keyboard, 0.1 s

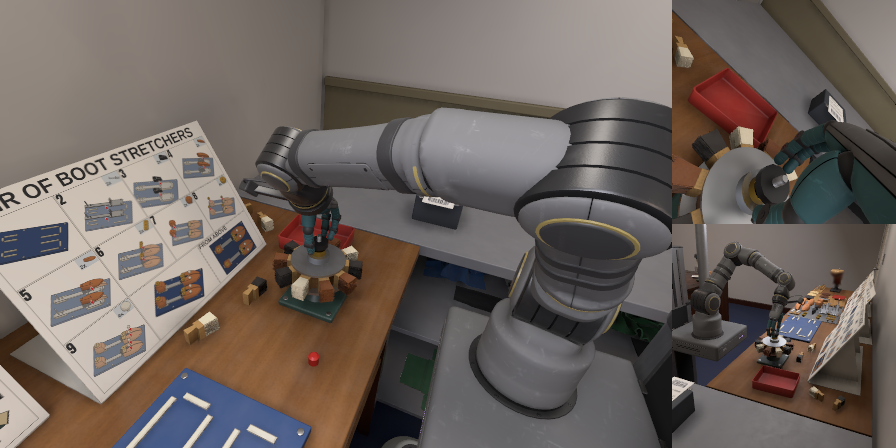R -9 355 514, 0 100 1, 49 0 87, 42, tips 12 12 104, 20 66 105, 6 67 105. Base. Camera 486, 3 53 85, 100 -6 0

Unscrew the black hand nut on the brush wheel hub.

> f1 e11
